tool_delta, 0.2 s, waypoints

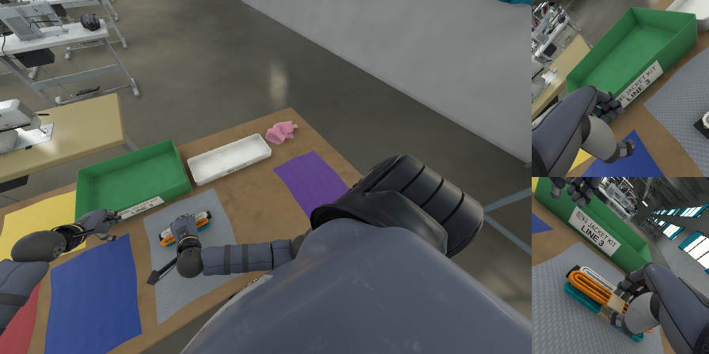R -299 657 203, -19 94 28, -53 -34 77, 21, tips 15 28 124, 21 65 125, 4 64 125, -13 64 121, -28 62 109. L -508 597 191, 0 100 0, 34 0 -94, 44, tips 15 -18 124, 21 -77 126, 4 -76 125, -13 -77 122, -27 -79 109. Base. Head -40 56. Camera 699, 0 83 56, 100 0 0

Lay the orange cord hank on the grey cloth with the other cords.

R500499503500498505485t499511497i500495498m500496498r500498500l500500500 L500500500500500500501t500500500i500500500m500500500r500500500l500500500
